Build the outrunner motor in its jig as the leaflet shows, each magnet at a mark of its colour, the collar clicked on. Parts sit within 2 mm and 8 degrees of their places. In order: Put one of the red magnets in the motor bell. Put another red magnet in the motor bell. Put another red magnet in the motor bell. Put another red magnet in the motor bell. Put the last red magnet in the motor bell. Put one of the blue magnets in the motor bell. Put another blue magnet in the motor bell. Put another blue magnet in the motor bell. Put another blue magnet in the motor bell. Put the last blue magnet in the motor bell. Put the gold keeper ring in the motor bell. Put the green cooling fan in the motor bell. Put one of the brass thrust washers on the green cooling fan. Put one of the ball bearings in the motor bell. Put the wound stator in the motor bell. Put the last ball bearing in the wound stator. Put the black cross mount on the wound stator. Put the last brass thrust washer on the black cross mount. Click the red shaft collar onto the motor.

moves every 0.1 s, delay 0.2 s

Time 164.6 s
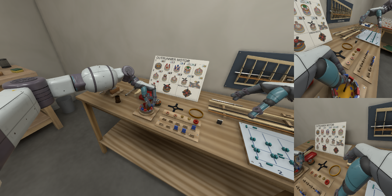C533 R606566343435574515523500597119t521486652i530630654m506630655e654512196 L508597385520575437405498469000t521451653i525430655m509444578e387553340 E529532

Li500499500
Lt500502500i499497500
Lt500502499
Li499497500
Lt500501500i500499500
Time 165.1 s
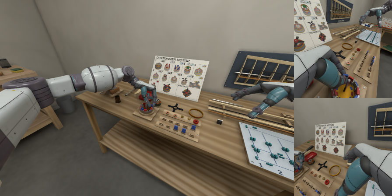C533 R606566343435574515523500597119t521486652i530630654m506630655e654512196 L508597385519575437405498469000t521453653i524428655m509444578e387553340 E529532

Lt500502501m500500502
Li500501500m500503505
Lt501502500m500501506
Lm500501509
Lm500500507
L500496501t500502500i500498500m500499505
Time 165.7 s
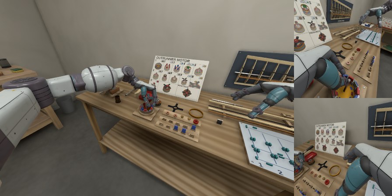C533 R606566343435574515523500597119t521486652i530630654m506630655e654512196 L508597385519575437405498469000t521456653i524426655m509446582e387553340 E529532

L501490503m500500503
L502479504m500500503e501490501
L502467505e503484503
L506463498500497500500m500500502
L512468484500492500500
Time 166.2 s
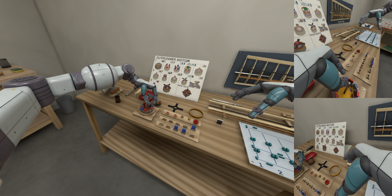C533 R606566343435574515523500597119t521486652i530630654m506630655e654512196 L509593386520575437405498469003t521459653i524425655m509446591e388551340 E529532

L515479474500487500500
L516490471500484500500
L515498472500482500500
L514501474500481499500
L514500475500481499500e480490486
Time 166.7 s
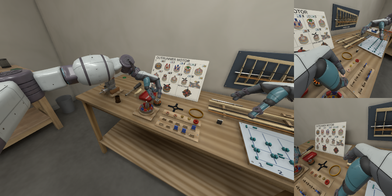C533 R606565343435574515523500597119t521486652i530630654m506630655e654512196 L515579378529575441412498453003t521459653i524425655m509446593e381545337 E529532

L513500475500481499500e484488488
L513499475500481499500
L513500475500482499500
L514500475500483500500
L514501475499483500500
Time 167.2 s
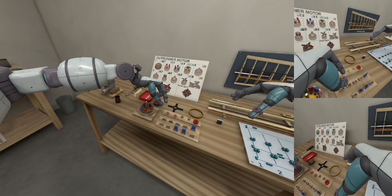C533 R606566343435574515523500597119t521486652i530630654m506630655e654512196 L524579365549575455434498425003t521459653i524425655m509446593e371540330 E529532

L516502474499483500500e505508505
L518509471500483500500
L518517472500485500500
L513528480500491499500
L508538489
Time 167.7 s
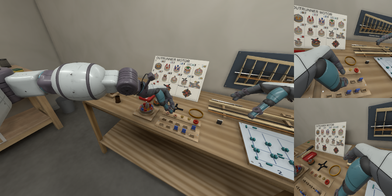C533 R606566343435574515523500597119t521486652i530630654m506630655e654512196 L532581351560575472461498408003t521459653i524425655m509446593e374542331 E529532

L502539496e505515502
L500533499e503510501
L500524500
L500516500
L500507500
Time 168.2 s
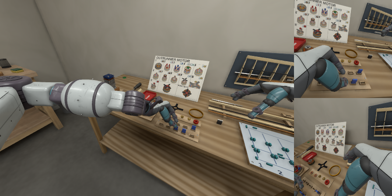C533 R606566343435574515523500597119t521486652i530630654m506630655e654512196 L536598345563574477468498405003t521459653i524425655m509446593e378550334 E529532

L500502500
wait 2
Lt500498500i500502500
Lt500495500i500504500
L499500500i500505500
Lt500496500i500505500
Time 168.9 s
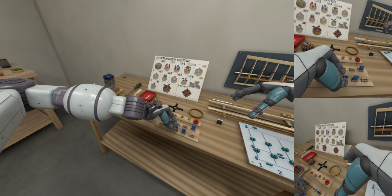C533 R606566343435574515523500597119t521486652i530630654m506630655e654512196 L536602345563574477468498405003t521458653i524425655m509446593e378552334 E529532

Lt500496500i501505500
Lt500496500i501505500
Lt500499499i500502499
Lt501495498i501506498m500500498
Lt501490496i501510496m500501496
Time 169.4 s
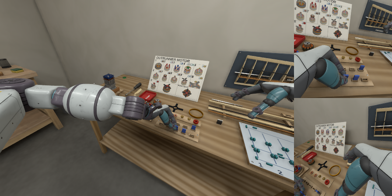C533 R606566343435574515523500597119t521486652i530630654m506630655e654512196 L536602345563574477468498405000t521453654i525431656m509446593e378552334 E529532

Lt501487496i502512496
L500497500m500500496
L500488500m500500496
L500477500500499500500m500500496
L500465501500497500500t502489496m500500496
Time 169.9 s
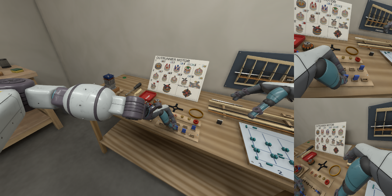C533 R606566343435574515523500597119t521486652i530630654m506630655e654512196 L536602345563574477468498405000t521452653i525432655m509446589e378552334 E529532

L497458504500496501500e497482500
L489457513501494501500m500500496e493479496
L480464524500493500500e484483489
L471479534500492500500i502512496m500500497e476491483
L466491540500492500500m500499498e477496481
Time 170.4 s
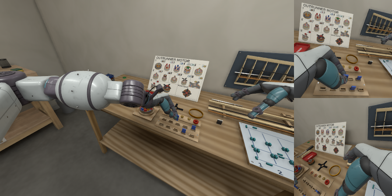C533 R606565343435574515523500597119t521486652i530630654m506630655e654512196 L534584348564575482475498403000t521452652i525432655m509446583e376544333 E529532

L465498541500492500500e478500481
L466500542500492500500e479500482
L466501541501492500500m500499499e481499483
L465502541501492500500
L466502540500493500500
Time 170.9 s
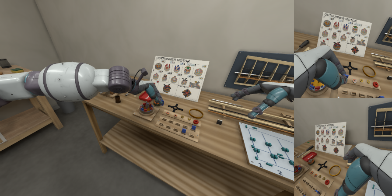C533 R606566343435574516523500597119t521486652i530630654m506630655e654512196 L517578369566574491489498401000t521452653i525433655m509445580e365542324 E529532

L470508536500494501500
L479518526
L488526515500498500500
L495525506
L499519501
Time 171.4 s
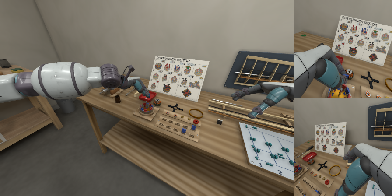C533 R606566343435574515523500597119t521486652i530630654m506630655e654512196 L501582389566575498500498400000t521452653i525433655m509444579e358543317 E529532

L500509499501500500500
L500503499
hold
hold
L500502500500498500500
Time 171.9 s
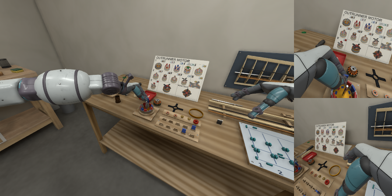C533 R606566343435574515523500597119t521486652i530630654m506630655e654512196 L499590390567574499500498400000t521452653i525433655m509444579e357545317 E529532

L500504499500497499500
L500506499
L499507499
L500506500
L500504500
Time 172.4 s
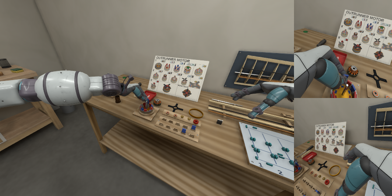C533 R606566343435574515523500597119t521486652i530630654m506630655e654512196 L499592390567574501503498400000t521452653i525433655m509444579e357545317 E529532

L500503501
L500503502
L500503502
L500504501
L500505499
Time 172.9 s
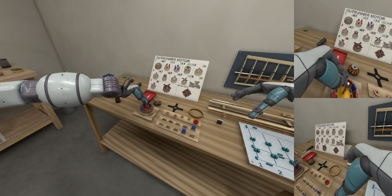C533 R606566343435574515523500597119t521486652i530630654m506630655e654512196 L499594391567574501503498400000t521452653i525433655m509444579e358546317 E529532

L500505499
L500506499
L500506499
hold
hold
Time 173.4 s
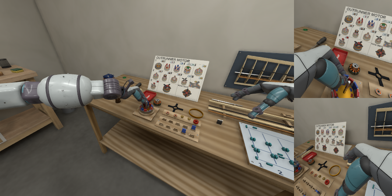C533 R606566343435574515523500597119t521486652i530630654m506630655e654512196 L499597390567574501503498400000t521452653i525433655m509444579e358546317 E529532

L500500500
hold
Lt502491498i501509497
Lt501497499i501503499
Lt500501500i500499500
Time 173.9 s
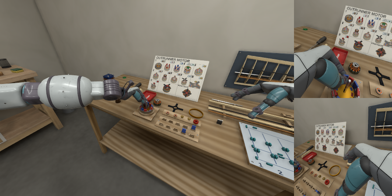C533 R606566343435574515523500597119t521486652i530630654m506630655e654512196 L499597390567574501503498400000t521452653i525433655m509444579e358546317 E529532

hold
Lt500501500i500499500
hold
Lt500502500i499497500
Lt500503500
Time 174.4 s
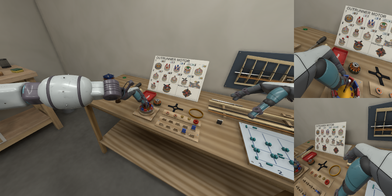C533 R606566343435574515523500597119t521486652i530630654m506630655e654512196 L499597390567574501503498400000t521454653i525431655m509444579e358546317 E529532

Li499497500
Lt501500500
Li500498500m500500502
Lt500499500m500503505
Lt500501500m500501509
Lm500501506
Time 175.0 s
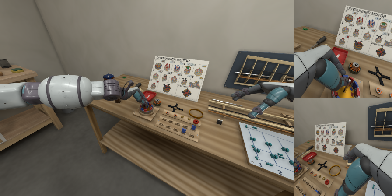C533 R606566343435574515523500597119t521486652i530630654m506630655e654512196 L499598390567574501503498400000t521456653i524428655m509444579e358546317 E529532

hold
L500499500t500502500i500499500m500500503
L498493501e499495499
L497485502e498493498
L496472503m499500504e497492497
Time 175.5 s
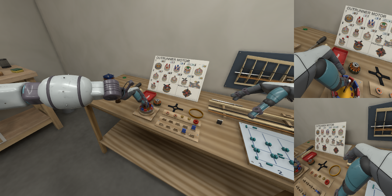C533 R606566343435574515523500597119t521486652i530630654m506630655e654512196 L499597390567574501503498400001t521458653i524426655m509446587e358546317 E529532

L498463501
L510464489500501500500
L524473476500503500500
L533485467500506500500
L536496463500508500500
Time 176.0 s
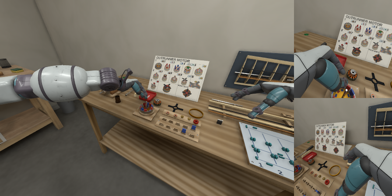C533 R606566343435574515523500597119t521486652i530630654m506630655e654512196 L499583389567574501503498400003t521459653i524425655m508446592e357543316 E529532

L537500462500509500500e516498516
L538500461500510500500e519497518
L538499461500510500500e521499519
L537501461499510500500e523500519
L537500462499510500500e526500520
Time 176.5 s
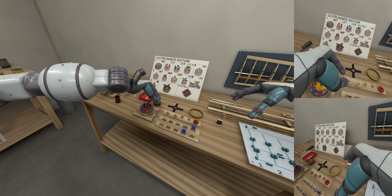C533 R606566343435574515523500597119t521486652i530630654m506630655e654512196 L519579369567574492488499401003t521459653i524425655m508446593e366542325 E529532

L537501462499509500500e528501521
L536506463500508500500e530503521
L533513466500507500500e531506520
L523527476e523513514
L512537487e513519507
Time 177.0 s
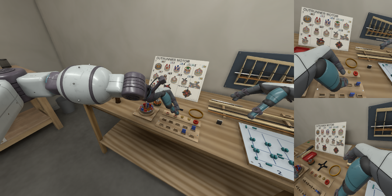C533 R606566343435574515523500597119t521486652i530630654m506630655e654512197 L539581348564574480472498404003t521459653i524425655m508446593e381543336 E529532

L504538495e505519502
L500536498e502518500
L499527499
L500518500
L500509500
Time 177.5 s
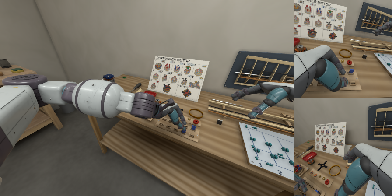C533 R606566343435574515523500597119t521486652i530630654m506630655e654512196 L545598341563574478469498405003t521459653i524425655m508446593e388551340 E529532

hold
hold
hold
Lt500499500i500502500
L499499500t500496500i500505500
hold
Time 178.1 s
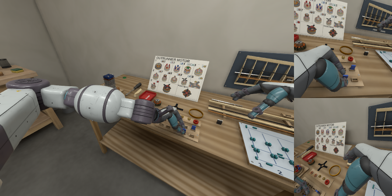C533 R606566343435574515523500597119t521486652i530630654m506630655e654512196 L545603341563574478469498405003t521459653i524425655m508446593e388554340 E529532

Lt500496500i500506500
Lt500496500i501506500
hold
Lt500499500
L500498500t500495498i501508497m501500498
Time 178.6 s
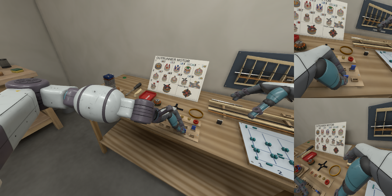C533 R606566343435574515523500597119t521486652i530630654m506630655e654512196 L545602341563574478469498405000t521454653i524432656m508446593e388554340 E529532

L500491500500501500500t501490496i502512495m501501496
L501481500500502500500t502487496i502512495
L500471501500507500500t502486496i502512496m500500496
L499464503500513500500t502487496m500500496e493472497
L495462508500516500500i502513495m500500496
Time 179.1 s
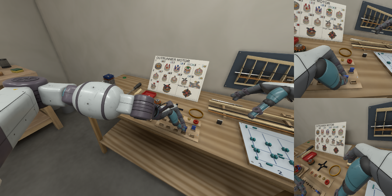C533 R606566343435574515523500597119t521486652i530630654m506630655e654512196 L545597340562574476466498406000t521454653i525434655m509447589e387552340 E529532

L491465513500518500500m500500496
L486474517499518500500
L483483520499517500500m500500496
L481490522500518500500
L480496523500518500500
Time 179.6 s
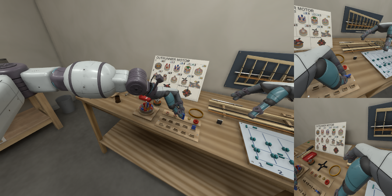C533 R606565343435574516523500597119t521486652i530630654m506630655e654512196 L540580345552575458439498421000t521453653i525433655m509446583e381539337 E529532

L480499523499518500500m500499498
L480500523499518500500
L481501522500519499500
L481501521500519500500m500498499e511506507
L481500521500519500500
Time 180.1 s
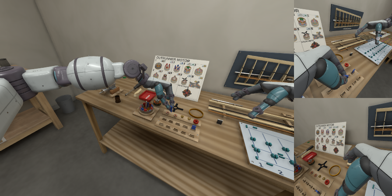C533 R606565343435574515523500597119t521486652i530630654m506630655e654512196 L528577356535575443416498445000t521453653i525433655m509446580e379541335 E529532

L481499521500519500500
L481502520499519501500
L480501521499519501500
L480501522500520501500e525500513
L479501522500520501500
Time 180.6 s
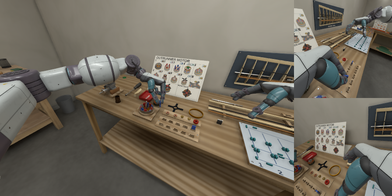C533 R606566343435574515523500597119t521486652i530630654m506630655e654512196 L517577367514574434403499477000t521453653i525433655m509444579e386546340 E529532

L478501522500519501500
L477502524500519501500
L474504526500519502500
L472506527501519502500e532498512
L477514523501514502500e525498509
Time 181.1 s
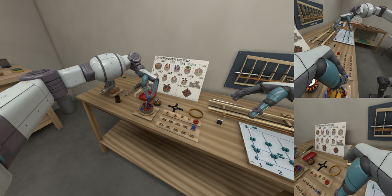C533 R606566343435574515523500597119t521486652i530630654m506630655e654512196 L504578380491574434401500513000t521453653i525433655m509444579e400547346 E529532

L485523515500508502500
L491528507
L497523503
L499514501
hold
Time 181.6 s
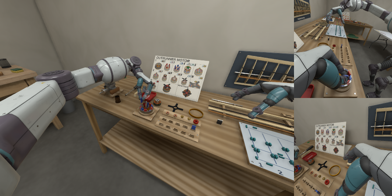C533 R606566343435574515523500597119t521486652i530630654m506630655e654512196 L494587388479574436404499529000t521453653i525433655m509444579e410549349 E529532

L500500500501500500500
hold
hold
L501501499501500502500
L502502499502499503500
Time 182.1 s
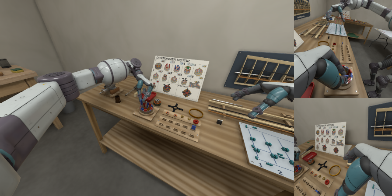C533 R606566343435574515523500597119t521486652i530630654m506630655e654512196 L494590389479574437404498529000t521453653i525433655m509444579e410551350 E529532

L502504499
L500506499
L500506500500500501500
L500504500
L500503500
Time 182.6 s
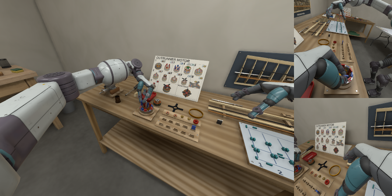C533 R606566343435574515523500597119t521486652i530630654m506630655e654512196 L495592388477575438404495529000t521453653i525433655m509444579e410551350 E529532

L499503501
L498503501
L499503500
L500504500
L501506500
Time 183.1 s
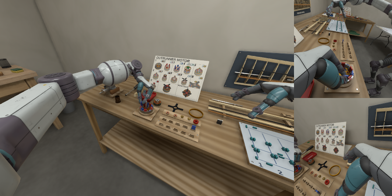C533 R606566343435574515523500597119t521486652i530630654m506630655e654512196 L494594389477575438404494528000t521453653i525433655m509444579e410552350 E529532

L501506500e501500500
L500506499e500499500
L500504499
hold
hold
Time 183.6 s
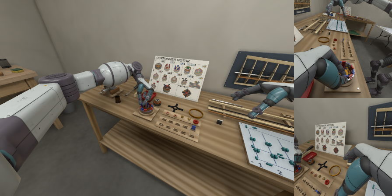C533 R606566343435574515523500597119t521486652i530630654m506630655e654512196 L494597388477575438404494528000t521453653i525433655m509444579e410552350 E529532

Lt503488497i502513496
hold
Lt503489497i502512496
Lt501495498i501505498
Lt500500499i500500499
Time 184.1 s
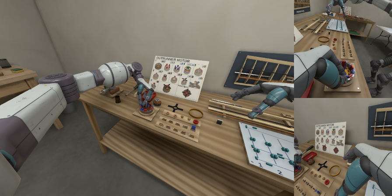C533 R606566343435574515523500597119t521486652i530630654m506630655e654512196 L495597388477575438404494528000t521453653i525433655m509444579e410553350 E529532

Lt500501500i500499500
Lt500501500
Lt500501500i500499500
Lt500502500i500499500
Lt500504499i499496499
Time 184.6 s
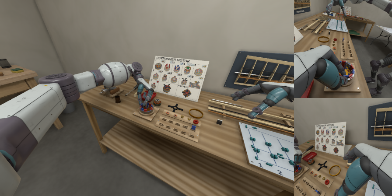C533 R606566343435574515523500597119t521486652i530630654m506630655e654512196 L495597388477575438404494528000t521455653i524431656m509444579e410553350 E529532

Lt500503500
Li499496500m500502504
Lt501500501m500501504
Lm500501509
Lm500500506
